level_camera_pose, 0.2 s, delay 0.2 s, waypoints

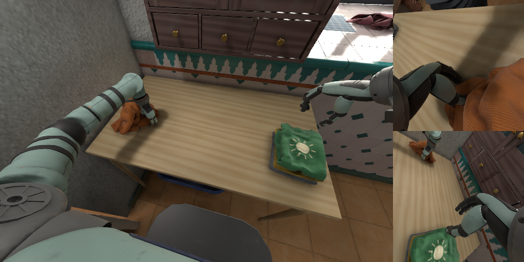R 290 278 242, -1 100 0, -43 0 90, 41, tips 13 12 104, 17 66 105, 3 66 105. L -262 550 468, -34 91 25, -73 -42 54, 40, tips 13 -13 105, 18 -65 105, 4 -66 105. Base. Head 15 48. Camera 1368, -2 81 58, 100 3 0
R572570311499600500457500590041t500500500i500500500m500500500 L435638367466591525427458554040t500500500i500500500m500500500 B500500500 E500500

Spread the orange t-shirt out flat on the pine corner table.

R572570311500600500456500590041t500499500i500501500 L435638367466591525427458554038t500498500i500502500m500502500 B500501500
